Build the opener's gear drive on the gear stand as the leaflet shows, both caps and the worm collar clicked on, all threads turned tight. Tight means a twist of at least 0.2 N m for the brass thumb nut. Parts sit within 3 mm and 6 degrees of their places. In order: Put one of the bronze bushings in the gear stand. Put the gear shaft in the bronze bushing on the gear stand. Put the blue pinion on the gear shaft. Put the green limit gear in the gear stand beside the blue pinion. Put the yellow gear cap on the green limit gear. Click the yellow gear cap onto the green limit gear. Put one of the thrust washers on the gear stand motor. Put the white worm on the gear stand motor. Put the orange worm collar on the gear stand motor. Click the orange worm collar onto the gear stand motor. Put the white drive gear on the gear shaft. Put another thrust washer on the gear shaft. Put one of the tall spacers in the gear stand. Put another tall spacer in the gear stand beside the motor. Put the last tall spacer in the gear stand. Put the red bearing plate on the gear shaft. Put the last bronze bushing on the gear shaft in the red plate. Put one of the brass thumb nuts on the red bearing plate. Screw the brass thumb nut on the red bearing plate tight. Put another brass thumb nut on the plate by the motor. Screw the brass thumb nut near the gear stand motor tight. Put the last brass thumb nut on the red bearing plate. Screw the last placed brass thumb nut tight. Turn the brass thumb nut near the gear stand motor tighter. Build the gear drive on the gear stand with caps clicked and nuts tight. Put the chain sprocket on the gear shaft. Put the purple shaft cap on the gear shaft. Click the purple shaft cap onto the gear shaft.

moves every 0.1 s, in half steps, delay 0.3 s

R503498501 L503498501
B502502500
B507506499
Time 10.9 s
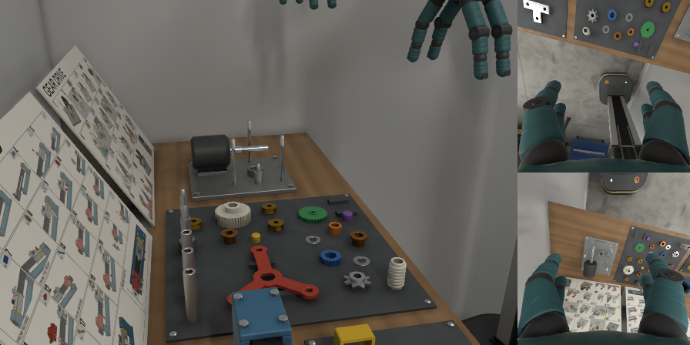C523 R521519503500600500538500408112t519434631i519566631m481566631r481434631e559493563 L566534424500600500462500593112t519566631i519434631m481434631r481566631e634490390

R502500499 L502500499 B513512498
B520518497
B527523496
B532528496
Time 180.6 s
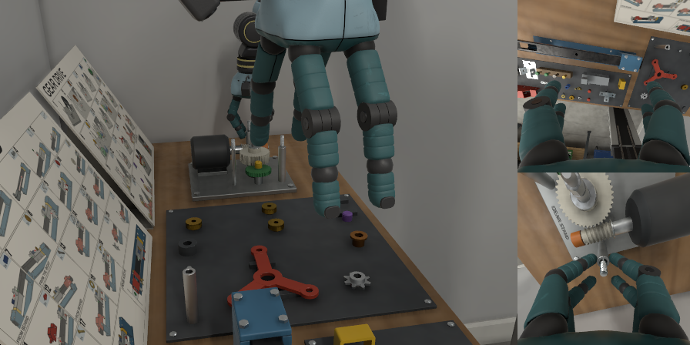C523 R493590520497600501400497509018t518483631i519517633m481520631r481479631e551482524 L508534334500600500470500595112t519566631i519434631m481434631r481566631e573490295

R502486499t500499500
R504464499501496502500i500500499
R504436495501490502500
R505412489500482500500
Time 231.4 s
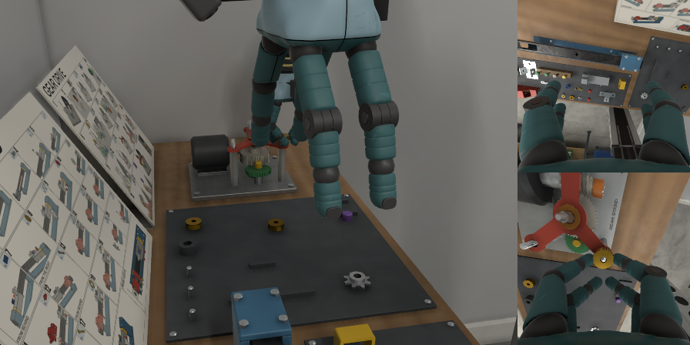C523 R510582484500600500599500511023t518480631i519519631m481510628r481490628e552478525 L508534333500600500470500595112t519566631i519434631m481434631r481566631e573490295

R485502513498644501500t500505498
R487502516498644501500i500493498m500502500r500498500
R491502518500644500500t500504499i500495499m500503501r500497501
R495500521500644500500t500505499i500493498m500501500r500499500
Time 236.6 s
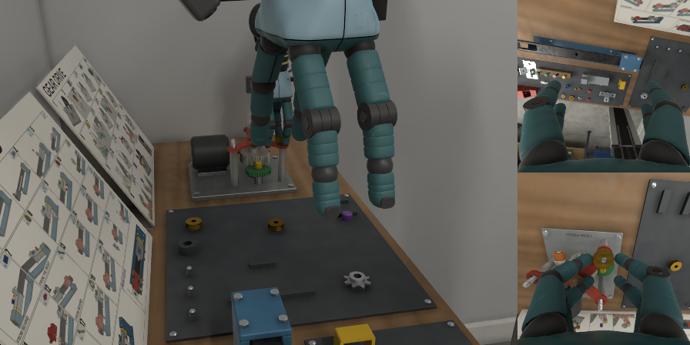C523 R505583487500600500544500410029t519477631i519523631m481523631r481477631e551479524 L508534334500600500470500595112t519566631i519434631m481434631r481566631e573490295

R524498493501354502500
R525498498500354500500
R526498502500354500500
R521498505500380500500
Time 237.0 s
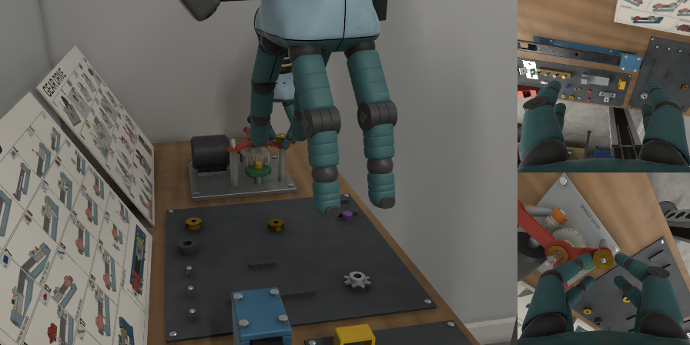C523 R509582484500600500599500484029t519477631i519523631m481523631r481477631e552478525 L508534334500600500470500595112t519566631i519434631m481434631r481566631e573490295

R512500504500424500500
R508500502
hold
hold
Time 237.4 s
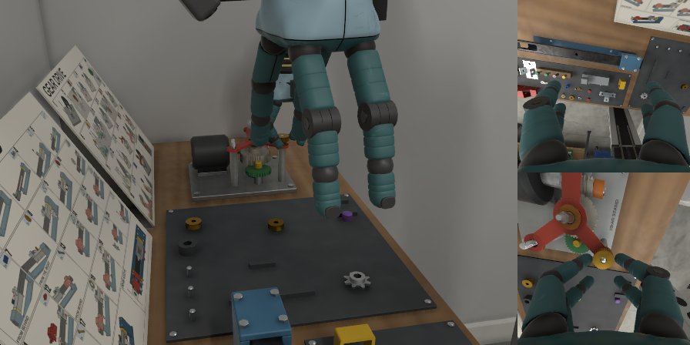C523 R512582485500600500587500549029t519477631i519523631m481523631r481477631e552476525 L508534334500600500470500595112t519566631i519434631m481434631r481566631e573490295

hold
R502498499500502500500t500505500i500495500m500495500r500504500
R502498499500506500500
R501498497500512500500t500502500i500498500m500498500r500502500
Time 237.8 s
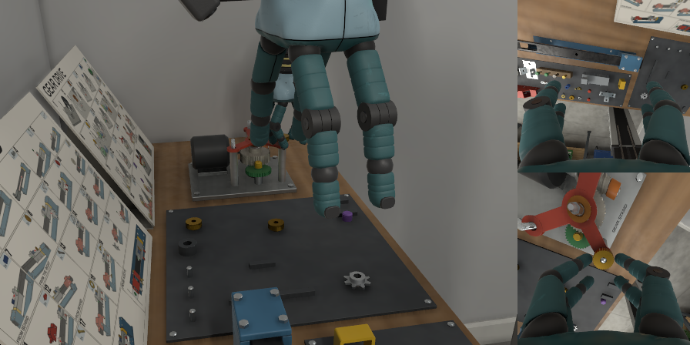C523 R512583485500600500583500556029t519477631i519523631m481523631r481477631e552476525 L508534334500600500470500595112t519566631i519434631m481434631r481566631e573490295

R501498497500520500500t500503499i500495498m500496499r500504499
R497498495500540500500t500507497i500488496m500491497r500510497
R492498496500564500500t500511496i500483494m500486495r500514495
R488498496500598500500t500510496m500488495
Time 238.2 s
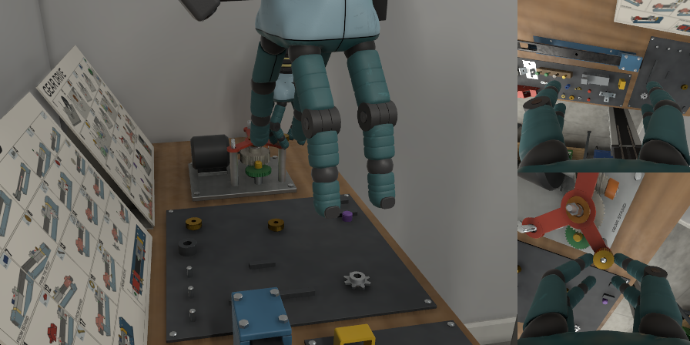C523 R512582485500600500586500552025t518480631i519520631m481519631r481481631e552476525 L508534334500600500470500595112t519566631i519434631m481434631r481566631e573490295

R482498498501626502500t500512496i500482493m500490496r500509496
R479498502501642502500t500511497i500483494m500496499r500504499
R480498506500650500500t500510497i500485495m500499500r500501500
R481498511500652500500t500509498i500486496m500501501r500500501
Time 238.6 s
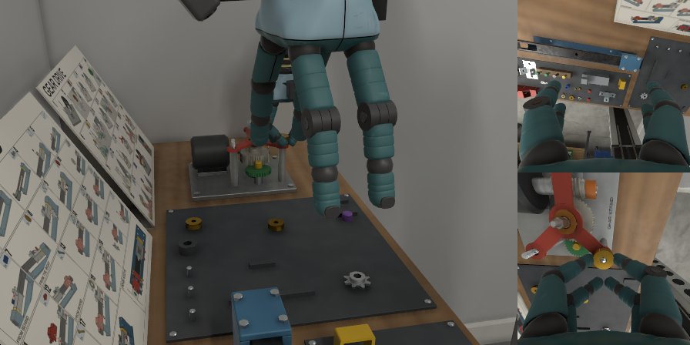C523 R510583484500600500600500505022t518481630i519519631m481507626r481493626e552478525 L508534334500600500470500595112t519566631i519434631m481434631r481566631e573490295

R484498516500654500500t500508498i500488496m500502501r500498501
R488498518500654500500t501507498i500490496m500504501r500497501
R493498522500654500500t501505499i500491498m500505502r500495502
R498498523500652500500t500504499i500493498m500506502r500494502
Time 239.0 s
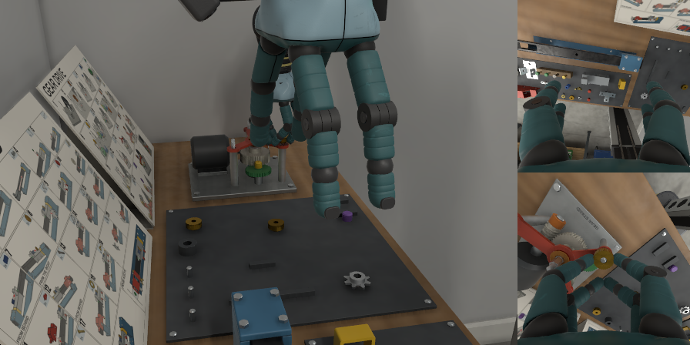C523 R506583486500600500559500419022t518481631i519519631m481508627r481492627e551479524 L508534334500600500470500595112t519566631i519434631m481434631r481566631e573490295

R504498524500652500500t500503499i500494498m500505502r500494502
R510500522500652500500i500494498m500504501
R513500520500654500500
R517498518500654500500t500506498i500491497m500498499r500502499
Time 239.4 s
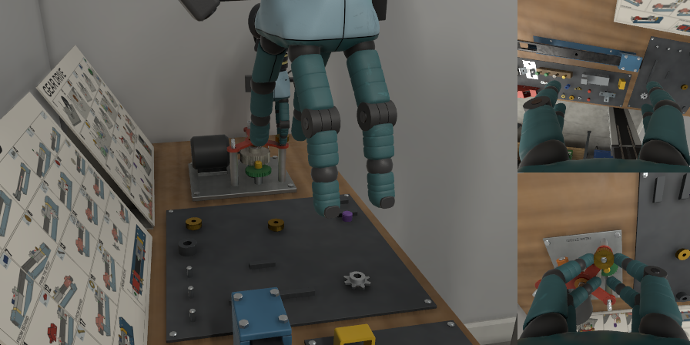C523 R505583489500600500486500401023t518481631i519520631m481513629r481487629e552478525 L508534334500600500470500595112t519566631i519434631m481434631r481566631e573490295

R521498513500654500500t500508498i500486496m500493498r500507498
R526498509500652500500t500510497i500485495m500491497r500509497
R527498504500652500500i500485495e511492505
R526498499500652500500t500509497i500487495m500497499r500503499
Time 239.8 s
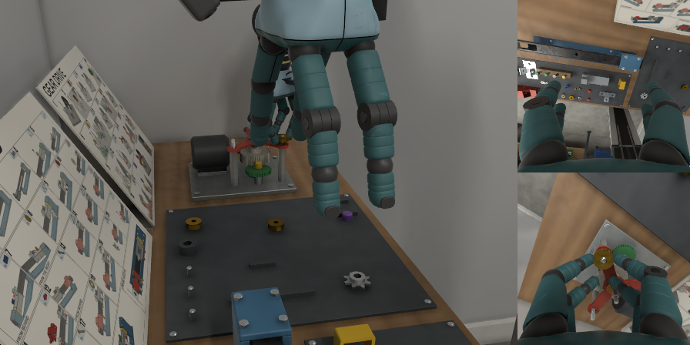C523 R507583493500600500414500449023t518481631i519519631m481513629r481487629e553475525 L508534334500600500470500595112t519566631i519434631m481434631r481566631e573490295

R525498495500654500500t500506498i500489497m500503501r500497501
R524500489500654500500t501505499i500492498m500506502r500495502
R520500484500654500500t501504499i500494498m500507502r500493502
R517500479500654500500t500503499i499495498m500506502r500494502
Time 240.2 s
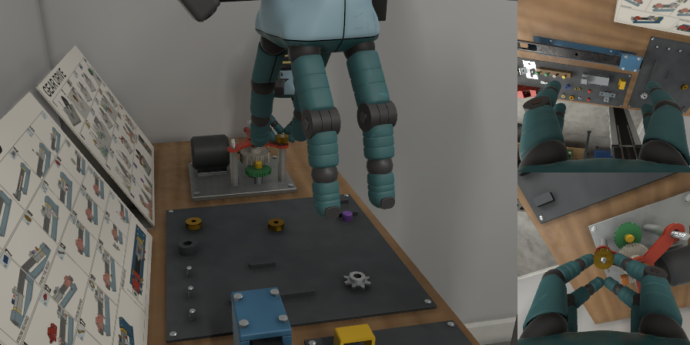C523 R511583493500600500406500534022t518481631i519519631m481508627r481492627e554473526 L508534334500600500470500595112t519566631i519434631m481434631r481566631e573490295

R513500477498654501500
R508500476498654501500t500505499i500492498m500500501r500499500
R503498476500644500500t500508498i500488496m500495498r500505498
R502498482499604498500t501511497i499484495m500491497r500509497
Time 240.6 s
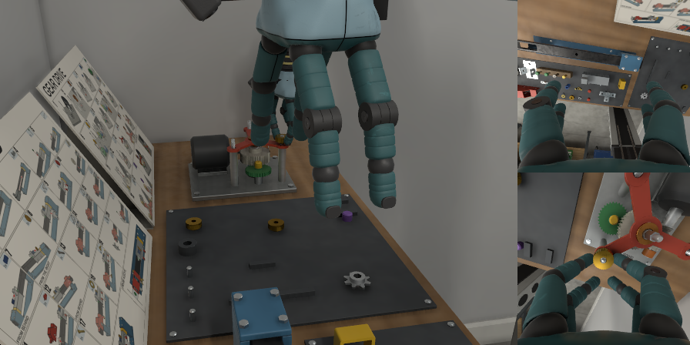C523 R514583490500600500468500595023t518480631i519520631m481514629r481486630e554473526 L508534334500600500470500595112t519566631i519434631m481434631r481566631e573490295

Rt500510497i499485495r500508497
R502498496500522500500t500508497i499487496m500497499r500503499
Rt500506498i499490497m500503501r500497501
Rt500504499i499492498m500506502r500494502
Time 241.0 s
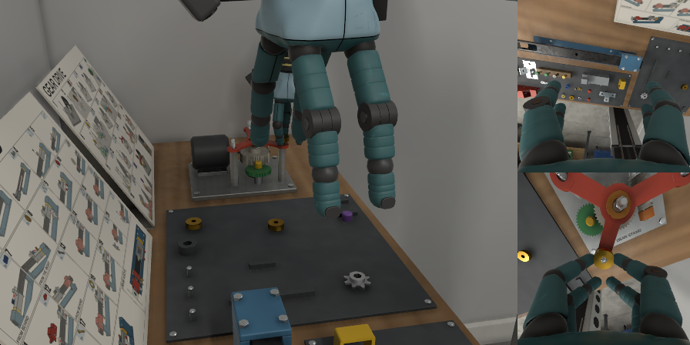C523 R514583487500600500532500595022t519481631i519519631m481508628r481492628e554475525 L508534334500600500470500595112t519566631i519434631m481434631r481566631e573490295

Rt500503499i499494498m500507502r500493502
Ri499495499m500506502r500494502
R503500501500492500500t500502499i500497499m500501500r500499500
R504500502500476500500t500501500i500499500m500496499r500504499
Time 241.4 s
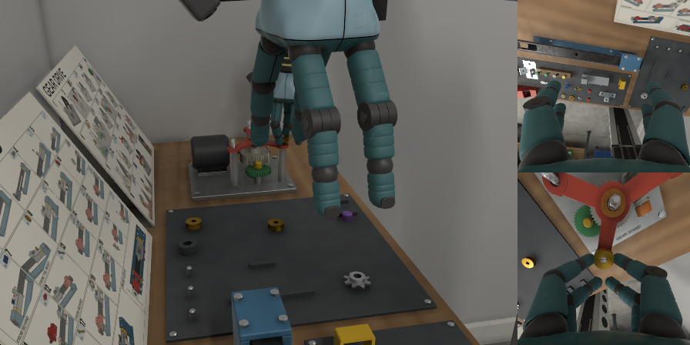C523 R514583487500600500535500594023t518481631i519520631m481512629r481488629e554475525 L508534334500600500470500595112t519566631i519434631m481434631r481566631e573490295

R503498508500446500500t500498500i500502500m500498499r500502499
R503498515500408500500t500496500i500504500m500501499r500499499
R501498519500378500500
R497500521500362500500m500504500r500496500
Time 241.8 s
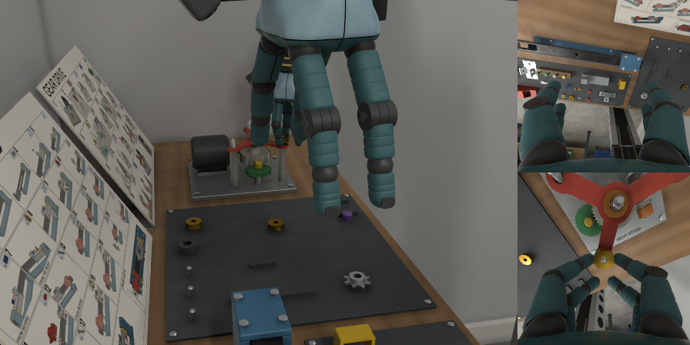C523 R514583487500600500522500597025t518480631i519521631m481512629r481488629e554474525 L508534334500600500470500595112t519566631i519434631m481434631r481566631e573490295

R493498519498356501500t501500500i500500499m500507502r500494502
R491498518500354500500t500501500i500499500m500507502r500493502
R486498515501354502500m500507502r500493502
R482498510501354502500
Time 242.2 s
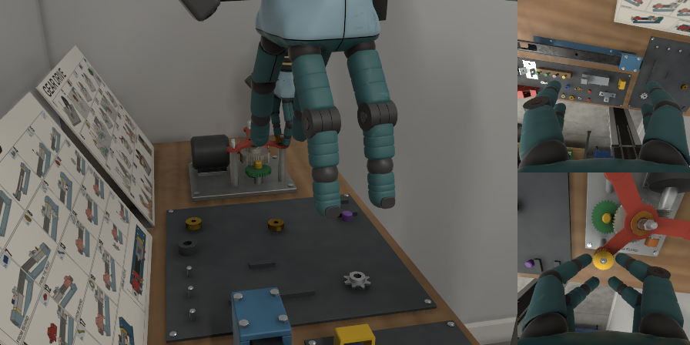C523 R513583491500600500451500587031t518476631i519524631m481515629r481484629e554473526 L508534334500600500470500595112t519566631i519434631m481434631r481566631e573490295

R480498506500354500500m500503501r500497501
R479500502500354500500
R481500496500354500500
R481498493500354500500
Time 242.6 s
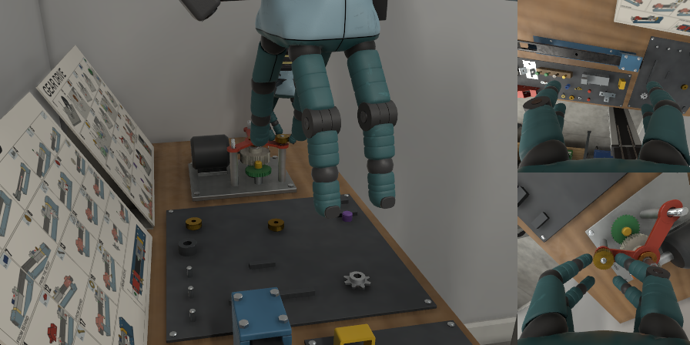C523 R510583493500600500402500521029t518477631i519523631m481522631r481478630e554473525 L508534334500600500470500595112t519566631i519434631m481434631r481566631e573490295

R482498488500354500500
R484498484500354500500
R489498481501354502500
R494498477499352503500
